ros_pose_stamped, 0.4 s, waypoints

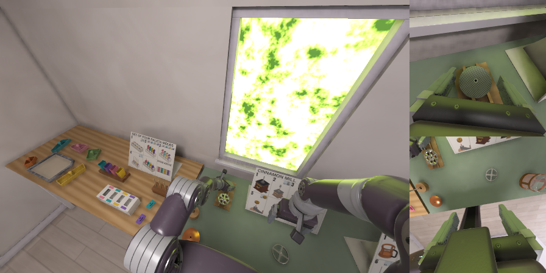R 311 -162 1285, 0 0 -100, 0 -100 0, 94. L 631 97 923, 64 -33 -69, -46 -89 0, 94. Base. Camera 22 31 1865, 71 28 -65, 37 -93 0
right_pose: {position: {x: 0.3111, y: -0.1625, z: 1.2855}, orientation: {x: 1.000, y: 0.000, z: 0.000, w: 0.001}}
right_gripper: {position: 0.0940}
left_pose: {position: {x: 0.6311, y: 0.0966, z: 0.9230}, orientation: {x: 0.894, y: -0.216, z: 0.381, w: 0.091}}
left_gripper: {position: 0.0936}
base: {forward: 0.0000, left: 0.0000, turn_left: 0.000}

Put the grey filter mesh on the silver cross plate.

right_pose: {position: {x: 0.3105, y: -0.1625, z: 1.2853}, orientation: {x: 1.000, y: 0.000, z: -0.001, w: 0.000}}
left_pose: {position: {x: 0.6424, y: 0.0916, z: 0.8901}, orientation: {x: 0.894, y: -0.216, z: 0.383, w: 0.090}}
left_gripper: {position: 0.0940}
base: {forward: 0.0002, left: 0.0002, turn_left: 0.000}
